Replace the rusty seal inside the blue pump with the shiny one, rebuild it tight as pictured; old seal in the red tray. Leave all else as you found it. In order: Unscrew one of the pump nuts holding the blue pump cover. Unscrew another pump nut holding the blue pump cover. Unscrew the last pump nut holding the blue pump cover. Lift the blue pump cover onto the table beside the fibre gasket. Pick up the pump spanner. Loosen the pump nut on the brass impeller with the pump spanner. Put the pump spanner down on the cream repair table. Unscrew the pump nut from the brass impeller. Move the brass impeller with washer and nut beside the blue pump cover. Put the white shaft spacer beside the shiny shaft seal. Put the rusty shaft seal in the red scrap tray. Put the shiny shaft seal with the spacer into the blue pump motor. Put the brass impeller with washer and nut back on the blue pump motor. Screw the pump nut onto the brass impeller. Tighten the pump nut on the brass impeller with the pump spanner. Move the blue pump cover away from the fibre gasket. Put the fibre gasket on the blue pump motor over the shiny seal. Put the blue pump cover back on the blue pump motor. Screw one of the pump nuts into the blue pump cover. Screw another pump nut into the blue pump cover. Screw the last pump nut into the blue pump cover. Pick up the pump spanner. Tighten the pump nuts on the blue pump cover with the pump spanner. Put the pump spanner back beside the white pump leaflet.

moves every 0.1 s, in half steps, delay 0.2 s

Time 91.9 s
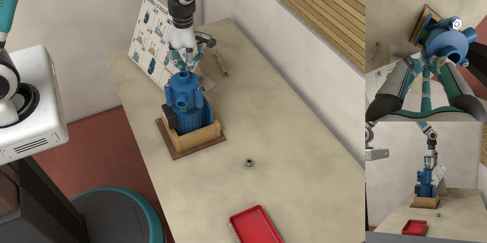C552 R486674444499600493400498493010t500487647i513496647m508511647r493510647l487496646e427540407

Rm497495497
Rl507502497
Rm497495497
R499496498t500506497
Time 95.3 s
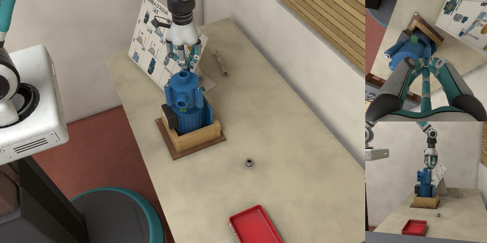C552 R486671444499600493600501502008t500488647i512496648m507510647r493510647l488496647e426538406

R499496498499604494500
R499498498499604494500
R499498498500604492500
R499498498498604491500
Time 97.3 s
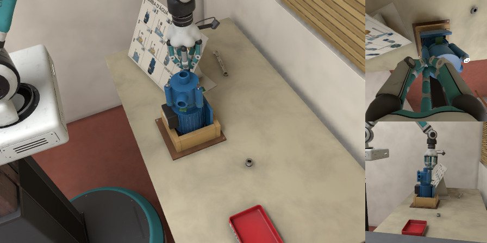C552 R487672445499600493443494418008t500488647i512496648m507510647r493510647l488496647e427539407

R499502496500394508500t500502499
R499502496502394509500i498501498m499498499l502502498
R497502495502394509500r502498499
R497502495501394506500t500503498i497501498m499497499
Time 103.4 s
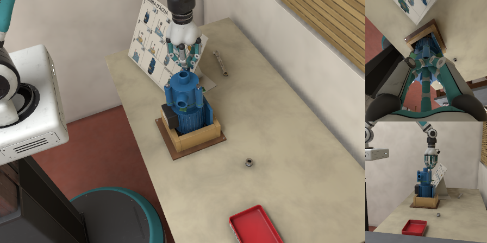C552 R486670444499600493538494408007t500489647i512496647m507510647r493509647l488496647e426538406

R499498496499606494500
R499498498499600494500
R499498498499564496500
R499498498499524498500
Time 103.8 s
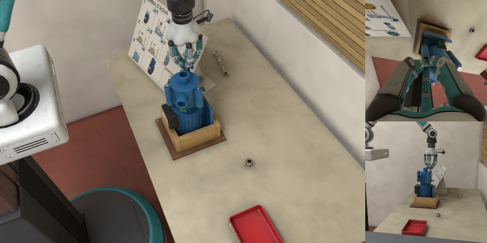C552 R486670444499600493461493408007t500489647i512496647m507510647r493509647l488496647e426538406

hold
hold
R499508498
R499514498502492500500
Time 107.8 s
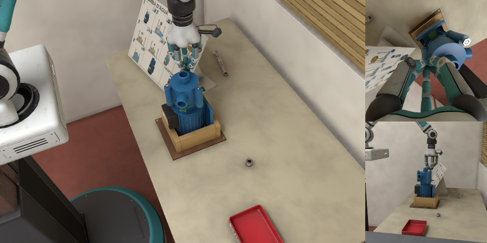C552 R487672445499600493409496458007t500489647i512496647m508510647r494509647l489496647e427539407

R497464495500516498500t500499500r500500499l500500499
R494476492500530498500t500498500r499501500
R493486488501554496500i499500500l500499500
R489490485501576494500l501500500
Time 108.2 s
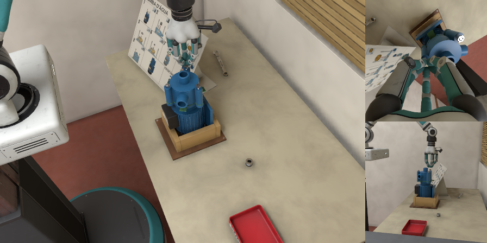C552 R486667444499600493407497463007t500489646i513496647m508510647r494509646l488496646e424537405

R488490483502594492500l501500500
R486488482502604492500l501500500
R484488480502608492500
R484488480504608493500
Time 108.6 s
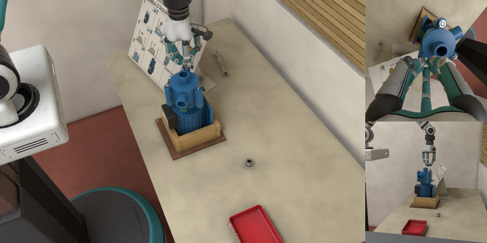C552 R484665442500600495401501514009t500487647i513496647m508510647r493510646l488496647e421534402

R484488480503608495500
R486488482505610495500
R486490482505610495500
R486490480505608495500
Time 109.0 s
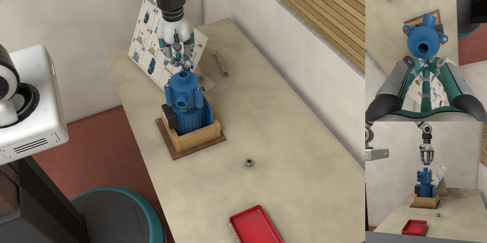C552 R481662438502600496442504581009t500487647i512496647m508510647r493510646l488496647e417531399

R485492478505608497500
R484494480505610497500
R484498482505610497500
R486498480507608498500
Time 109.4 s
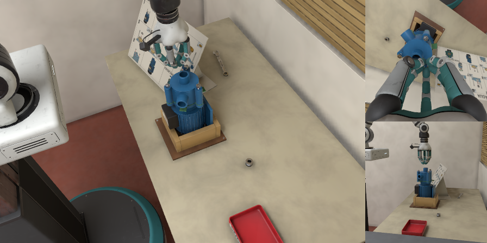C552 R478661434503600498520501598009t500487647i512496647m508510647r493510646l488496647e413529395

R486498480507608498500
R484498480507610498500
R484498480509610498500
R485498478508610500500
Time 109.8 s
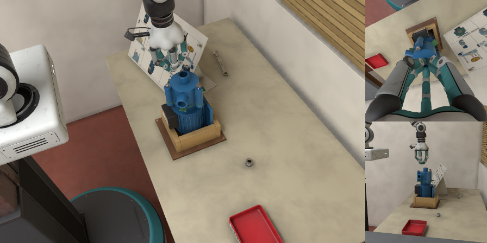C552 R476661431504600500585497553009t500487647i512496647m508510647r493510646l488496647e410527393

R486498480508604500500
R487498485506588499500
R489498487506568499500
R492498490504546499500
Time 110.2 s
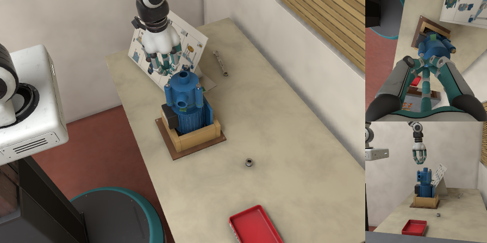C552 R473661427506600502597495475009t500487647i512496647m508510647r493510646l488496647e407525390

R496500493502528500500
R497500495502516500500
R499498496502508500500
hold
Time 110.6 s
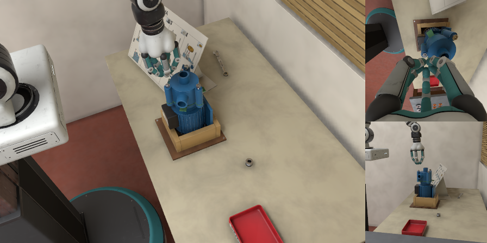C552 R471661425507600502581496441009t500487647i512496647m508510647r493510646l488496647e405525389

hold
R499498498500500500500
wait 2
R499516496
R499536496
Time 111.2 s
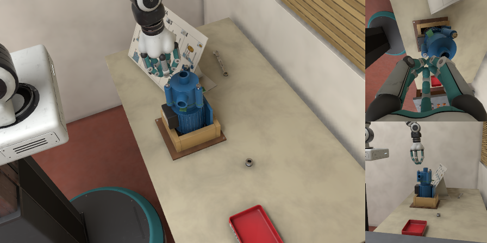C552 R471661425506600503578497438009t500487647i512496647m508510647r493510646l488496647e405525389

R499550496500498500500
R500552498
R499544498
R499530498t500502500i498501500m499499500r501499500l503501500
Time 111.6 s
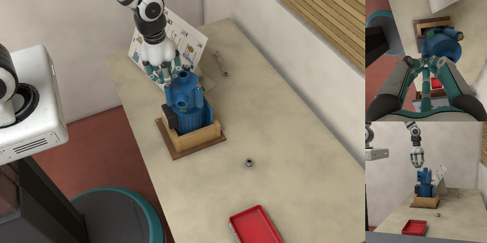C552 R471669425506600503579497439009t500487647i512496647m508510647r493510646l488496647e410527391

R499514496t500505500i495502500m497496500r503496500l506502500
Rt500501500i499500500r500499500l501501499
Rt500506496i490503494m495493495r505493495l510503494
R501506496498492500500m495493494
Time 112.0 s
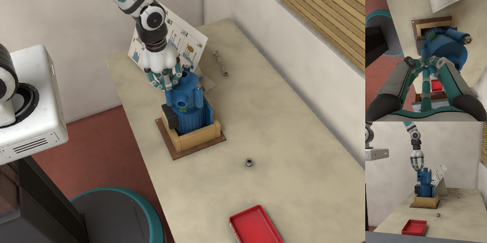C552 R471674425507600503579497439008t500488648i513496648m508510648r493510647l488496649e415529394

R499504496496456499500
R499504498494418499500i492502495m497496496r503495496
R499506496492400498500i493501496m499497498r502496497
R499506496492394498500i495500498m498496498r502497498l509504495
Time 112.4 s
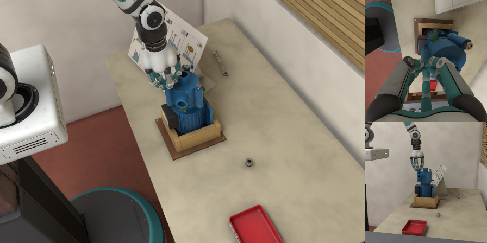C552 R471674425507600503590495457004t500489646i510497646m505508645r495508645l489495647e415529394

R499506496492394498500
R499506496492394498500i496499499r503496498
R499508496492394498500i495499498m497496497
R499508496492396498500i493501496r504495497
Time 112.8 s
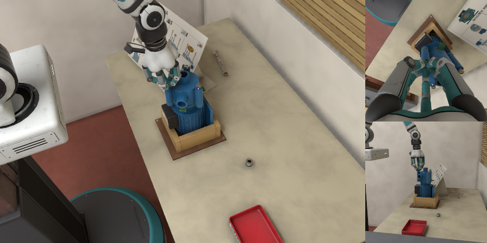C552 R471673425507600502594493533002t500491645i510498645m505508645r494507645l492497646e415529394

R499508496492396498500t500504498i492501495m496494496r504494496l507502495
R499508496492394498500t500505497i491502495m496493495r505493495l508503494
R499508496492394498500t500506497i490502495m495492495l510503494
R499508496492394498500t500507496i489503493m494491494r507491493l511503493
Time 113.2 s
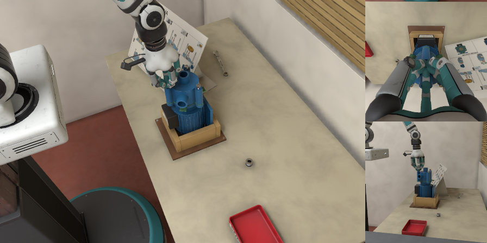C552 R471673425507600503544495589002t500491645i509498645m505508645r494507645l492498645e415529394

R499508496492394498500i488503493m494491493l512504492
R499508494492394498500t500506496i487503492m493490492r508490492l513505491
R499508494492394498500t500507496i485503491m493489492r509489491l515505490
R499508496492396498500t500508495i484504490m492487491r510488490l515507489
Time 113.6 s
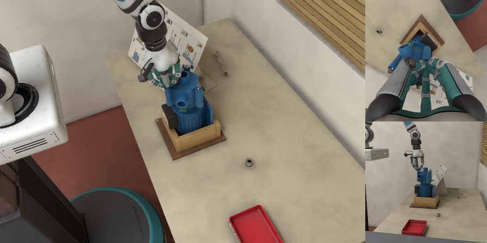C552 R471673425507600503468499595001t500492644i509498645m505508644r494507645l491496645e415529394

R499508496493396496500t500509494i483504489m492486490r511487489l516507488
R499508496493394496500t500495503i502498502m504502502r499504502l497500501
R499510496492394498500t500502499i493500496m498494497r505496496l507503496
R501510496492394498500t500511493i481505486m490484487r513485487l520507486
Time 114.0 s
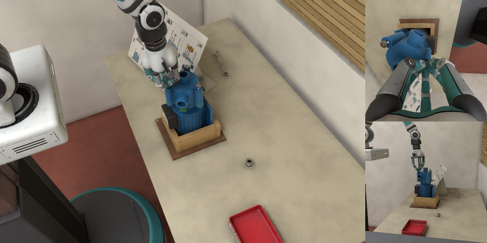C552 R471673425507600503411505546001t500493644i509499645m504508644r493506645l492496645e414529394

R499510496492402498500t500512493i483505488m491485489r512486489l520508487
R501510496494438499500i483505488m491485489r512486489
R501510496498476500500t500511493i482505487m491485488r513486487l520507486
Rt500512492i481506486m490484487r514485486l521507485
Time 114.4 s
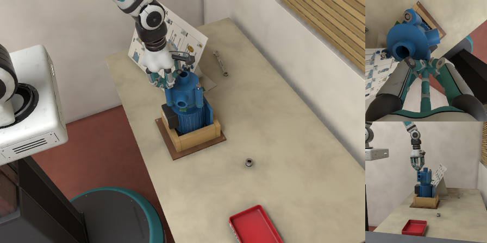C552 R471673425507600503403507476001t500492644i508498645m504508644r493506645l491497645e415529394

Ri480506485m489483486r514484485l522507484
R500500498500500500500t500513491i479506484m489482485r515483484l523508483
Rt500514491i478506483m488481484r515482484l524508482
Rt500515490i477506482m488480483r516481482l525509481
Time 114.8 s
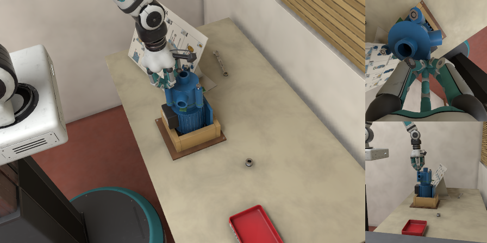C552 R471673425507600503404507471001t500492644i509498645m504508644r493507645l491496646e415529394

Rt500515489i476507481m487479481r516480481l526509479
R499498498t500516488i475507480r517479480l527509478
Rt500517488i474507479m486478479r517479479
Rt500517488i473508478m485477479r518478478l528510477
Rt500517487i473508477m485476478r520477477l528511476
Rt500517486i473509476m485476476r521477476l528511474
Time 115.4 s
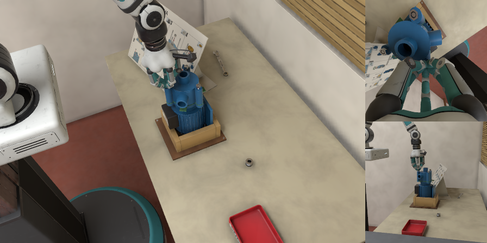C552 R471673425507600503404507471000t500493643i509498645m504508644r494506645l491497645e414528394

Rt500514489i476508480m487479481r519479480l525510479
Rt500504496i489504492m495489492r512490491l511506491
Rt500494501i504500500m504501500r504502499l496502499
Rt500491503i509499502m507504502r501506502l491500502
R501498496i508499502m506504502
R501494496t500494502r501502501
R499494498502526500500t500501501i499500501m499499501l501500501
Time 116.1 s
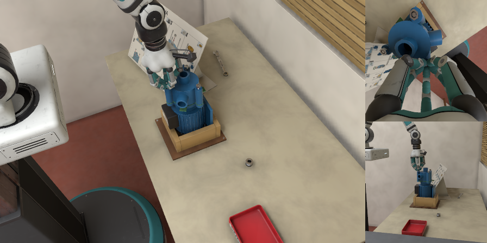C552 R471673425507600503404507471010t500486645i515497646m509511646r495510646l485497646e414528394

R499496498504568501500t500502498i495501497m497497497r503494497l505501497
R499498498506596501500t500499500i500499500m499500500r499499500l501499500
R499498498508604502500t500501500i497500500m498499500l502500500
R499498498507604504500t500503499i494501497m496495497r504495497l506501497
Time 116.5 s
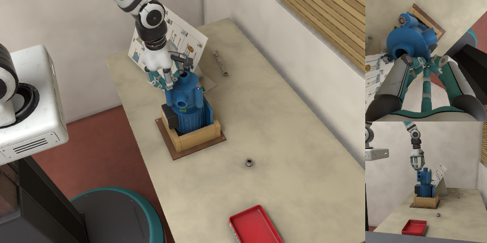C552 R471672425507600502400507504010t500485645i515497646m510510646r496509646l485497646e414528393

R499498496507604504500t500514492i480506486m487484486r512483486l520506486
R499500496508604502500t500499501i500500501m499500501r499501501l501500501
R499500498508604502500t500497502i504500502m501503502l496499502
R499498498507604504500t500497501i502501501m499500500r499500500l499501500
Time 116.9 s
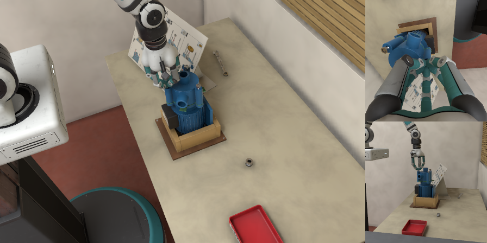C552 R471672425507600503432503573003t500489643i509497643m508508644r497506644l490497644e414528393

R499498498505606503500t500498501i502500501m499500500r499502501l499500501
R499498498506606501500t500499500i499500500m498498499r501499499l501501499
R499498498508604502500t500509496i487504493m491488492r508489492l513505492
R499498498508604502500t500518489i476508482m484479481r515479481l525508481
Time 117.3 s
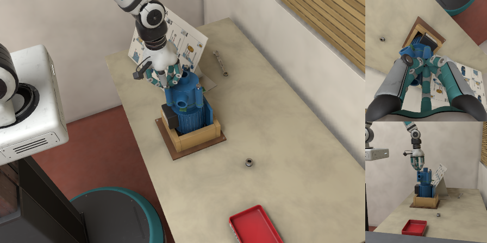C552 R471672425507600502503498600010t500485646i513496646m509511646r494509646l487496646e414528394

R499500496508604502500t500519487i474509479m483477478r516478478l526509479
R499500498508604502500t500512492i482507486m487483484r511484485l519507486
R499498498508604502500t500505497i491504494m493490493r505492494l509505494
R499498498507604504500t500499500i500501499m499498498r500498499l500502499
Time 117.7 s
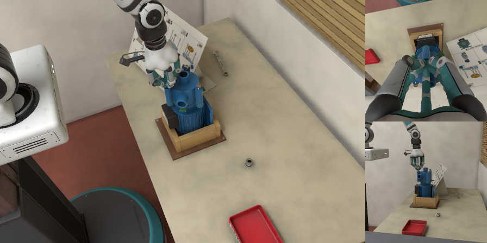C552 R471672425507600502572493569001t500490643i508497643m507507644r497505643l491496643e414528394

R499498498507604504500t500497501i503501501m501500500r498501501l497501501
R499498496508606502500i503501500r499500500
R499498498508606502500
R499498498508604502500t500506497i493504495m494491494r505492495l508504495
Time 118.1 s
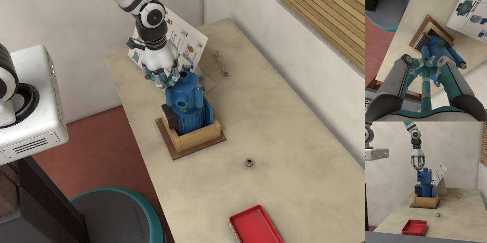C552 R471672425506600502600494498006t500487644i511496644m508509645r495507645l488496645e414528394

R499498498508604502500t500507497i491504495m493490493r506491494l510505494
R499498496508604502500t500507496i490504494m493489492r507491493l510505493
R499498496508604502500t500499501i500501501m499498499r501499500l500502500
R499498498508604502500t500497501i503501501m500499499r500501500l498501500
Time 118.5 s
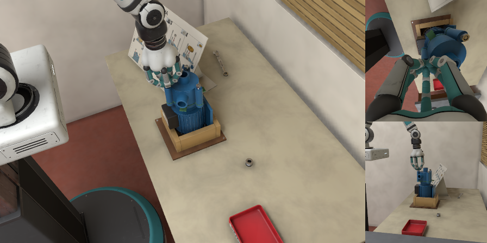C552 R471672425507600502569497428003t500489644i510497643m508508645r496506644l490496644e414528394

R499498498508604502500
R499498498507604504500m499498499
R499500498507604504500t500507497i491504494m493490493r506491494l509504494
R499500498506604501500t500513493i483507488m488483487r511485488l517507488
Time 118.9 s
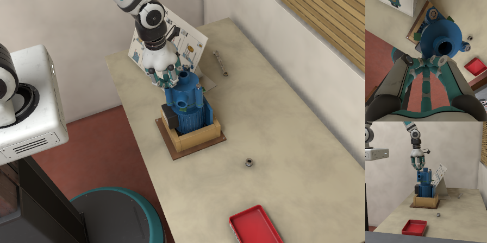C552 R471672425507600503499503400007t500486645i512496644m509509645r496507644l487496645e413528393

R499498498506604501500t500513493i483507488m488483486r511485487l517507488
R499498498506574501500t500507496i490505493m492488491r508489492l511505493
R500498498502532500500t500499500i499502499m498495497r502496498l502502499
Rt500496502i504501502m501500500r498500501l496501502
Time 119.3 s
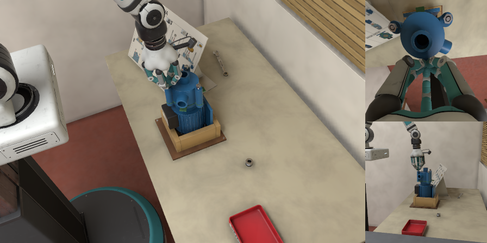C552 R471672425507600502431506428001t500491643i509497643m508507644r498505643l490497643e414528394

Ri504501502
Rm499499499r498501500
Rt500503498i497503497m496494496r502496497l504503497
R499506496t500504497i495503496m495493495r503495496l507503495
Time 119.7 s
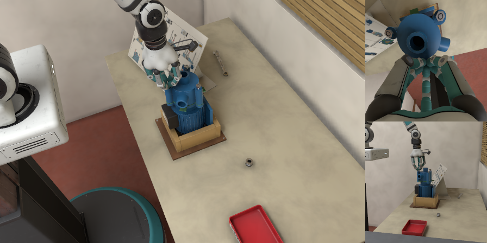C552 R471672425507600502426506433007t500487645i513496645m510509645r496506644l486496645e414528394

R499514496500494500500t500505497i494503496m495492495r503494496l508503495
R499512498498458500500t500504498i494504496m495492494r504493496
R500508498497418497500t500500501i499502500m498497499r501499501l502502500
R503508497495398497500i498502499m497497498l503502499
R503506497492394498500i497502499l504502499
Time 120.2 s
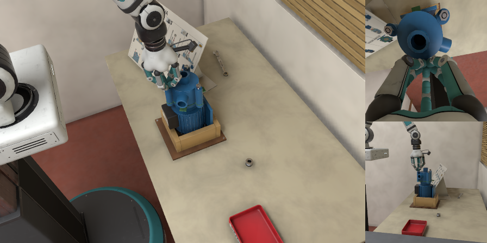C552 R471673425507600502435506424002t500489643i511496643m509508644r497504641l488496643e415529394

R502506499492394498500t500502499m496496497l505502498
R502508499492394498500t500501499r501500501l506502498
R502508499492394498500i496502499m496496498
R502508500494394499500
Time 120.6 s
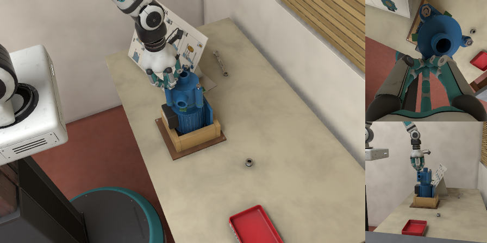C552 R471673425507600502505502400002t500488645i511496644m508509645r497503642l487496645e414529394

R502508500494394499500l506503497
R500508500492394498500m496495497
R500508500492392498500i495501498m496495497l507503497
R498508500492394498500
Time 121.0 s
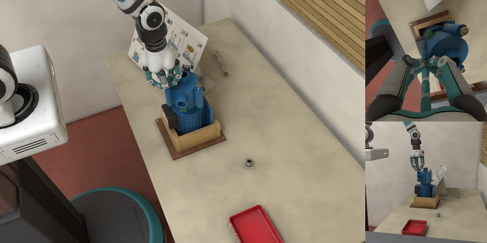C552 R471673425507600503574497433002t500488644i511497645m507509645r497502642l487495646e415529394

R496508499492394498500
R496510499492394498500
R496510499492394498500
R494510499492394498500t500502500i495501498r502500500l508503496
